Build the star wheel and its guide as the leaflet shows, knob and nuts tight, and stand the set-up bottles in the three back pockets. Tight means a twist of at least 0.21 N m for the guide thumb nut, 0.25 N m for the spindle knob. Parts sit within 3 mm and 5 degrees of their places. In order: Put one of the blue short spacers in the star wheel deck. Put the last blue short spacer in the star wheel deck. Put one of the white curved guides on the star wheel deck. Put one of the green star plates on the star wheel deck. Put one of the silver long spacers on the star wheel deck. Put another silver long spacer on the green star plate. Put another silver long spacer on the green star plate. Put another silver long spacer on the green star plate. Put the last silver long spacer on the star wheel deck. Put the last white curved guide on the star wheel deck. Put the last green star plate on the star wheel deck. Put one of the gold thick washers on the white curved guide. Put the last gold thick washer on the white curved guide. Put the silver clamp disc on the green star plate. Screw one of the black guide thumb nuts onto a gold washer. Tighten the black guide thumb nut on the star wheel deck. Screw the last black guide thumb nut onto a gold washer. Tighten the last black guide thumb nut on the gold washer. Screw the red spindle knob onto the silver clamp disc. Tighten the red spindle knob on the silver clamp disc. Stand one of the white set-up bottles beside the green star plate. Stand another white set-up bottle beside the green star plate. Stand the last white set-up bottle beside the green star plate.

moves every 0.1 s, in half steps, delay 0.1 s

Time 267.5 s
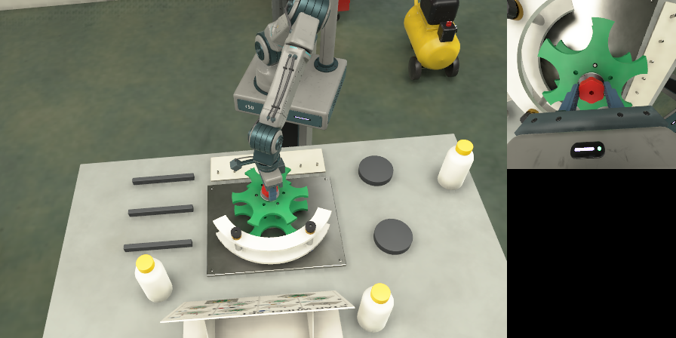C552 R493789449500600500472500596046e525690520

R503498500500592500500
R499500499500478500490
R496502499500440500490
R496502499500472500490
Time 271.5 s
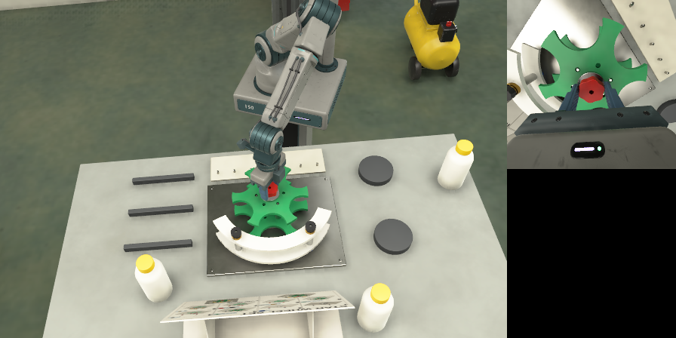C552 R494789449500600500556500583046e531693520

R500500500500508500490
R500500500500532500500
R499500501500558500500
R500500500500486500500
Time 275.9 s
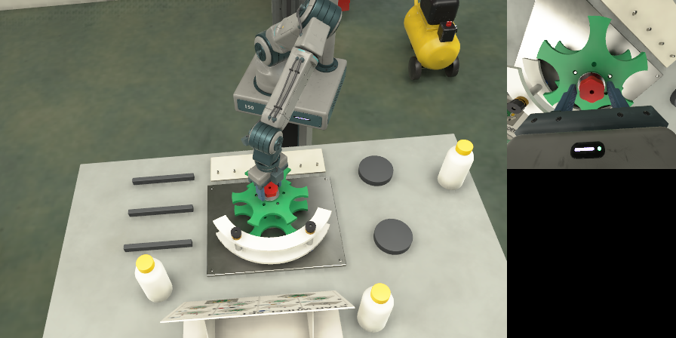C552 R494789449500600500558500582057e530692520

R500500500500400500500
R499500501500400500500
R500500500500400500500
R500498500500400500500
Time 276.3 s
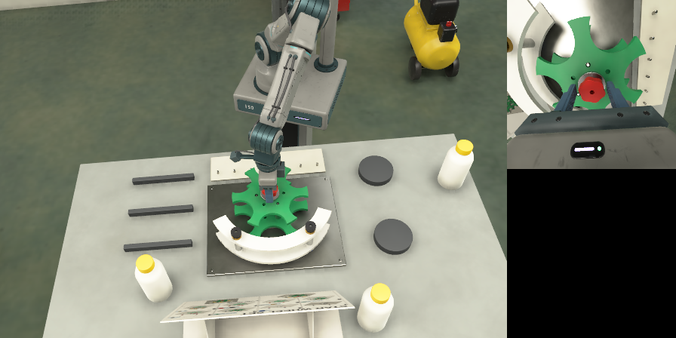C552 R494789449500600499496501600057e524689521

R499498499500400500500e473490505
R500500500500400500500
R500502500500410500500
R499500501500446500500
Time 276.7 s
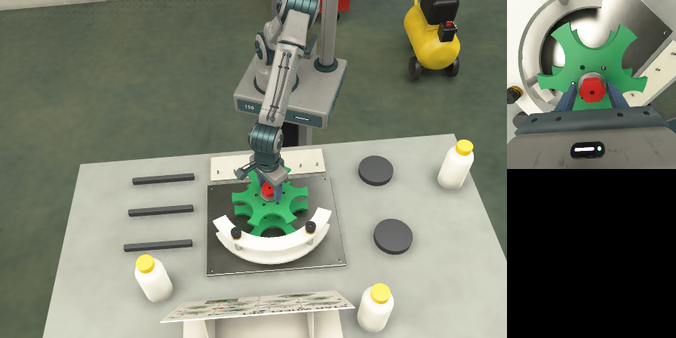C552 R494789449500600500430500571057e518687522

hold
R501500501500498500500
R500500500500500500460
R500500500500500500460
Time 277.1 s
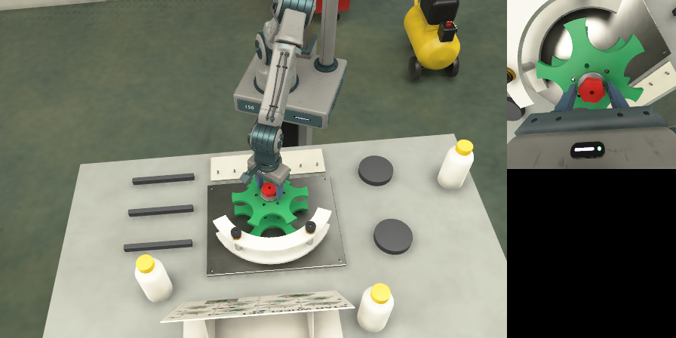C552 R494789449500600499420500559052e516686522

R501500499500500500460
R501500499500500500490
R500500500500510500490
R500500500500542500490
R500500500500568500500
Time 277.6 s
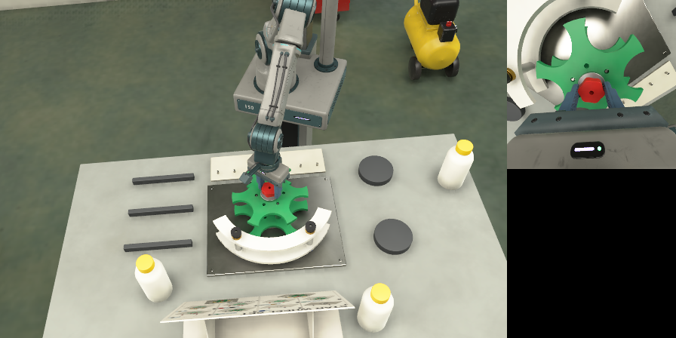C552 R494789449500600499423500563047e516686522

R500500500500480500500
hold
hold
hold
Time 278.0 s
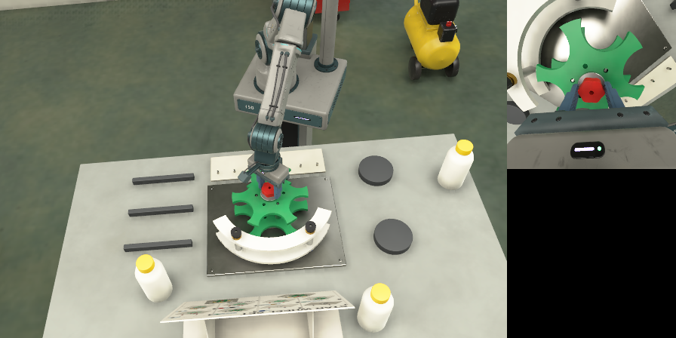C552 R494789449500600499422500563047e515686522

hold
R501500501500534500500
R501498501500570500500
R501498501500590500500
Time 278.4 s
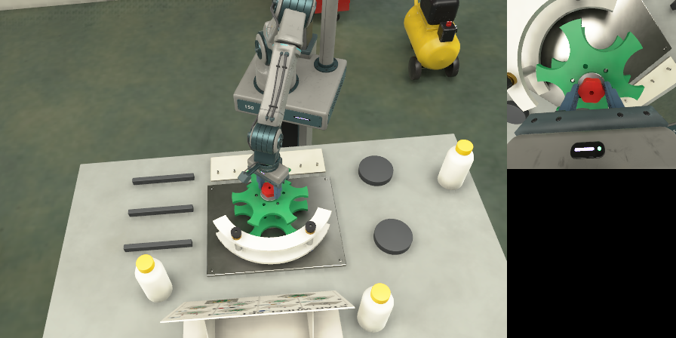C552 R494789449500600499427500569047e516686522

R500500500500588500500e532512495
R500500500500486500500
hold
hold
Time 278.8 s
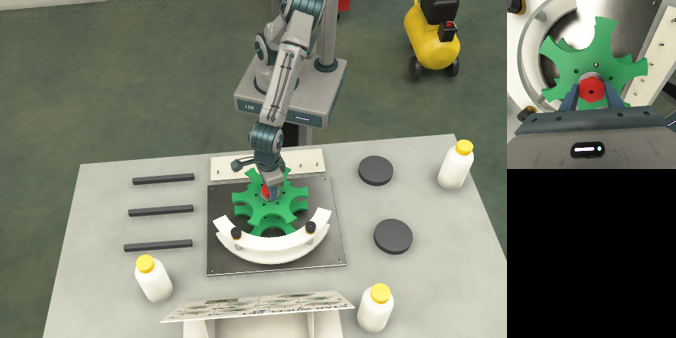C552 R494789449500600499449501586047e519687522

hold
hold
R497500500501534501500
R496500499501570501500
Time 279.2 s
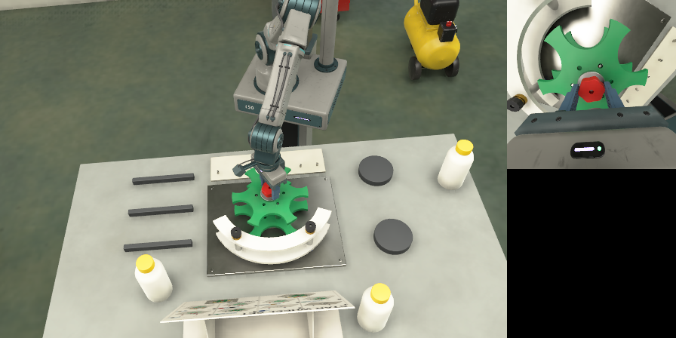C552 R494789449500600499447501585046e519687522

R496500499500592500490
R500500500500482500490
R501500501500444500490
hold
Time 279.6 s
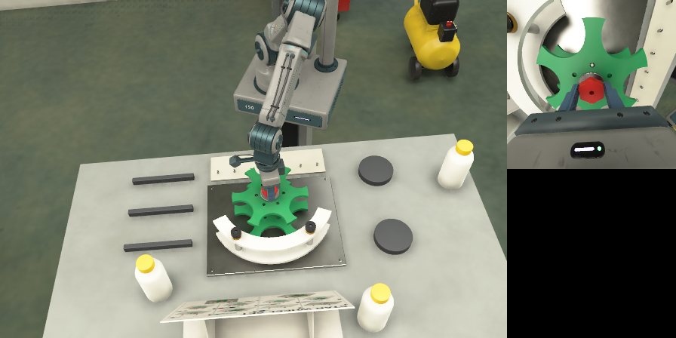C552 R494789449500600500471500596047e520688521

hold
hold
R500500500500534500500
R500500500501570501500
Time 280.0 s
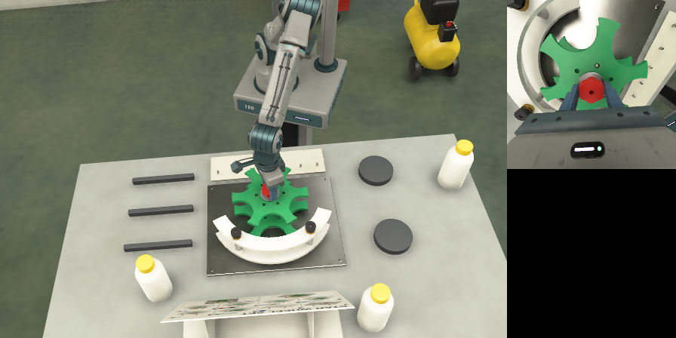C552 R494789449500600500464500593047e520688522

R500498500501592501500
R500500500500482500500
hold
hold
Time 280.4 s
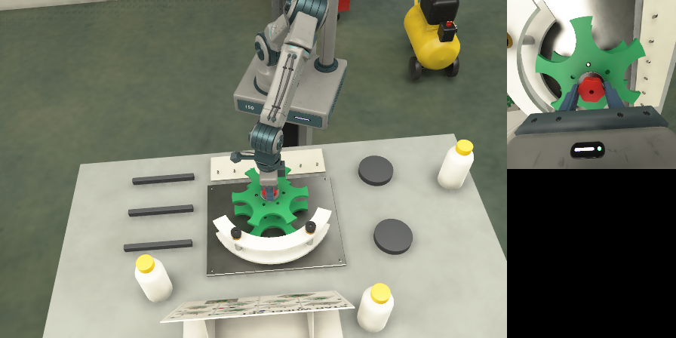C552 R494789449499600500479500598046e521688521

hold
hold
R499500499499534499500
R497500500499570499500
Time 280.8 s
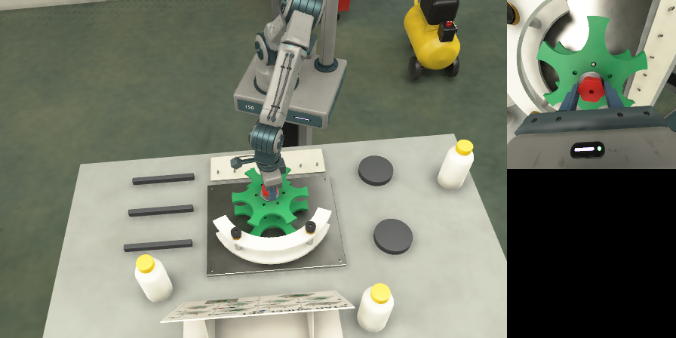C552 R494789449500600500477500597046e520688521

R497502500500590500500
R497500500500590500500e532516492
R500500500500482500500
R503500500500446500490
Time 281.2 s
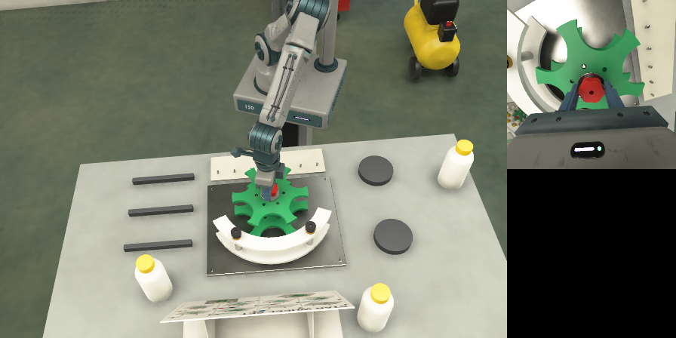C552 R493789449500600500530500595048e525690521

R500500500499474499490
R499500501500498500490
hold
R497500500500506500500
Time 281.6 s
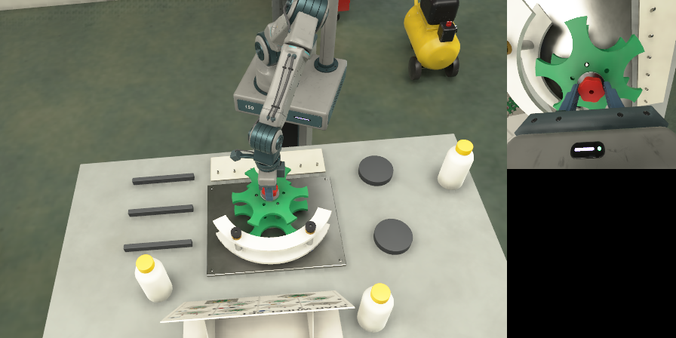C552 R494789449500600500508500600046e523689521

R497500500500538500500
R497500500500574500500
R500500500500500500500
hold
